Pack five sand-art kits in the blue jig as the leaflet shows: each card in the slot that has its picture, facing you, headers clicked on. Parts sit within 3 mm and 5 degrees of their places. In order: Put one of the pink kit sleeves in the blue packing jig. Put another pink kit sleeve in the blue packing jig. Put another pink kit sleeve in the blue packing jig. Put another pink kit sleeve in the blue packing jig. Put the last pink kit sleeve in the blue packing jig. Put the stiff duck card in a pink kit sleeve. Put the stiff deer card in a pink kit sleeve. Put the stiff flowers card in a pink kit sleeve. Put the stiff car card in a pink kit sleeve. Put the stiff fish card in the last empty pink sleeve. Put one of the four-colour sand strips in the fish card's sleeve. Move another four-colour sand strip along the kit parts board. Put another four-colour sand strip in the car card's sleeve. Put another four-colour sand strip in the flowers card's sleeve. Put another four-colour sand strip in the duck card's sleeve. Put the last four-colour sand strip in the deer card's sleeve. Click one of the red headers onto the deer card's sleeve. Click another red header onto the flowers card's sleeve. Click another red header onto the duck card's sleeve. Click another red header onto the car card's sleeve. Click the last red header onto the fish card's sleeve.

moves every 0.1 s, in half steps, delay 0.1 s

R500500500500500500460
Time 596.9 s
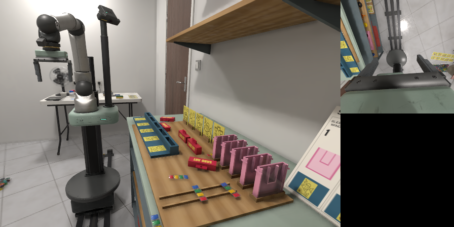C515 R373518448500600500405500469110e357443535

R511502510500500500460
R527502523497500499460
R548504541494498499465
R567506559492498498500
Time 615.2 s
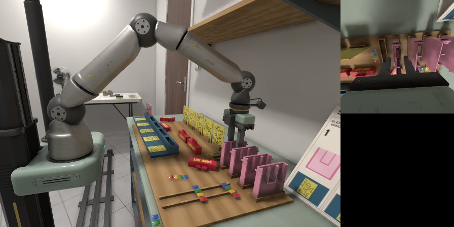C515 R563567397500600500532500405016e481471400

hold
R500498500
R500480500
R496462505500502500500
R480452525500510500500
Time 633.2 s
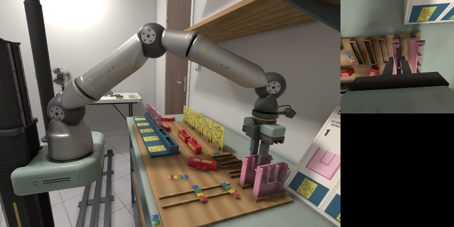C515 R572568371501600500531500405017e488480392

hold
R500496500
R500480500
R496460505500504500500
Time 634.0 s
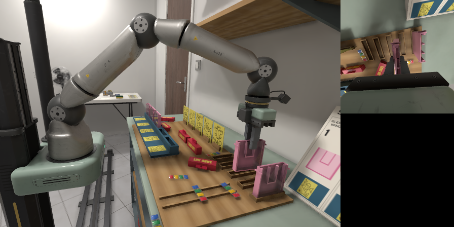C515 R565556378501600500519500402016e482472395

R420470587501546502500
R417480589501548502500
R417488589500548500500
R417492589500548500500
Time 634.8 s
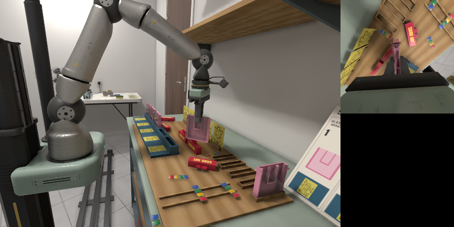C515 R529550417501600500448500414016e450451412

R418500591500548500500
R417498589500548500500
R420500587501548502500
R422504586501546502500
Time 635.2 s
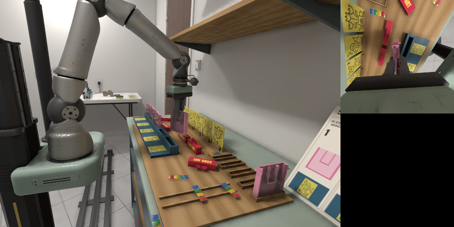C515 R511550437501600500421500439016e437446414

R428510577500542500500
R440514565500536500500
R461520542501524502500
R481524522501512502500
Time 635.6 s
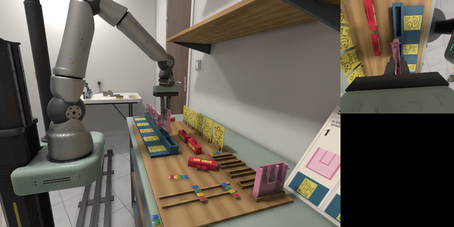C515 R496552453500600500407500464016e431445415

R494516509
hold
R500500500
hold
hold
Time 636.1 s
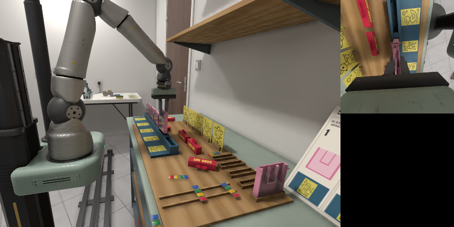C515 R495555455500600500405500468016e431446416

R499502498
R501506497501500497500
R501512497
R500518500
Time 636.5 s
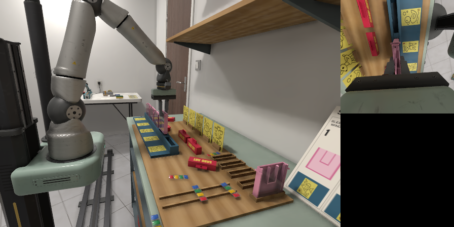C515 R495556455501600500405501468016e431446416

R500524500
R500528500
R500530500
R500526500
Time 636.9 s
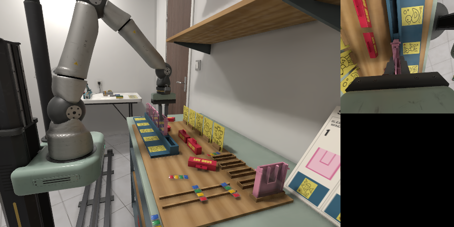C515 R495562455501600500405501468016e433446419

R500514500
hold
hold
hold
R500500500500500500513
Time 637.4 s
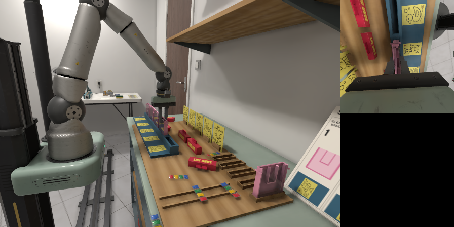C515 R495565455501600500405501468016e435447421

hold
hold
hold
R500488500
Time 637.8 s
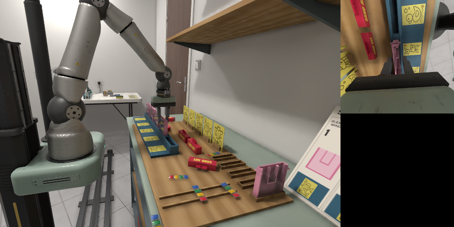C515 R495565455501600500405501468029e435447421

R500468500
R504450495
R508436490500496500500
R521436474500488500500
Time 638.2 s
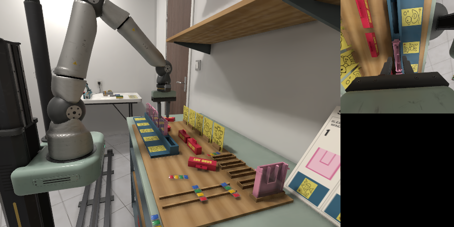C515 R496556454501600500406501467029e432446417

R541448450498478501500
R560462430498468501507
R568474418500462500500
R574482412500460500500
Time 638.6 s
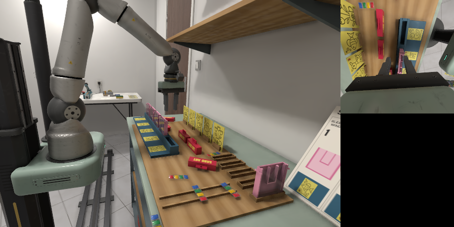C515 R506546442501600500414501449036e431445412

R576488411498458501500
R576492411498458501500
R576494411500458500500
R576496411500458500500
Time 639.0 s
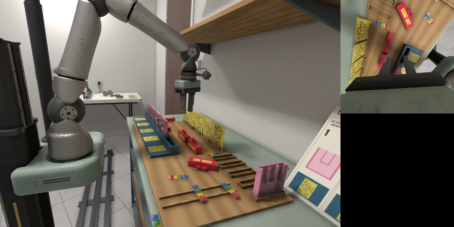C515 R522543422500600500434500425036e439447411

R576498411500458500500e561524499
R574500412500458500500
R576502411499458498500
R575506409499458498500
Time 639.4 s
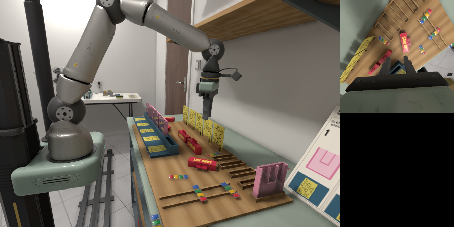C515 R539542402500600501462501408036e453452410

R575508409500460500500
R576512411500460500500
R574516412499458498500
R572522413499458498500
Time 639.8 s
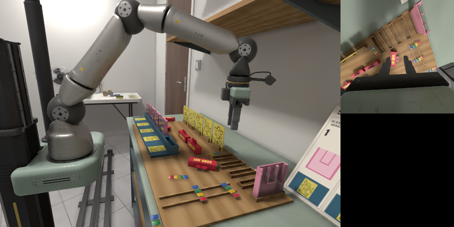C515 R556545382499600501492500400036e469461403

R572528413499460498500
R568536421499464498500
R558540432499468498500
R542544451500478500500
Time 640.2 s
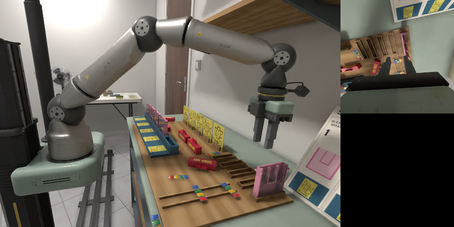C515 R571551363500600500522500402036e485475391

R523542473500488500500
R509528492
R502512499
hold
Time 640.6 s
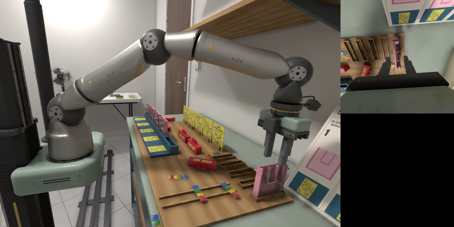C515 R576559358500600500530500405036e491485386

hold
hold
R500518500501498497500
R502536499
R502540499
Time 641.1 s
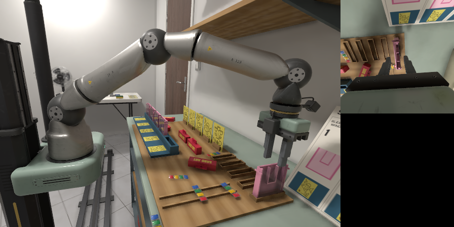C515 R576561358501600500531500405036e491485386

R500534500
R500520500
R500506500500500500472
hold
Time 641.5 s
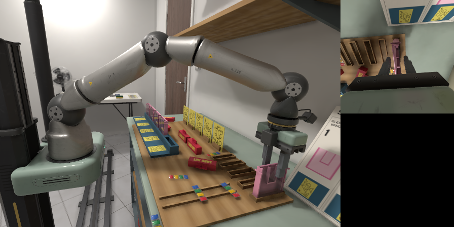C515 R576568358501600500531500405036e492486386

hold
hold
R500496500
R498478501
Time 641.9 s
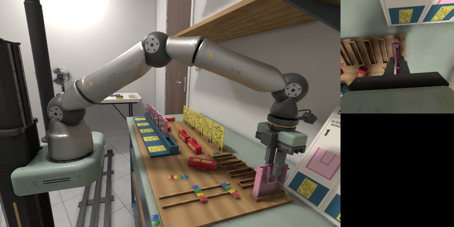C515 R576568358501600500531500405016e492487386

R494460506500502500500
R478448521500514500500
R459444540500526500500
R438448559500538500500
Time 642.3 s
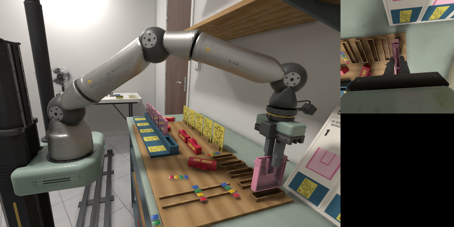C515 R574560360501600500526500404016e489482387

R422460574499548503500
R415472583499552503500
R414482584500554500500
R411490583500554500500e423446554
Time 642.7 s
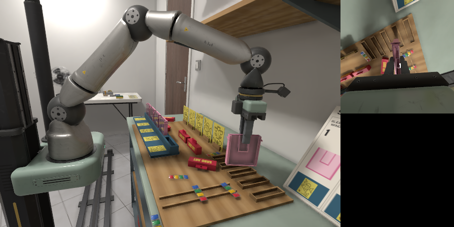C515 R558551375501600500492500400016e474465399

R412494585501554502500
R412498588501554502500
R412498585501556502500
R412498585501556502500
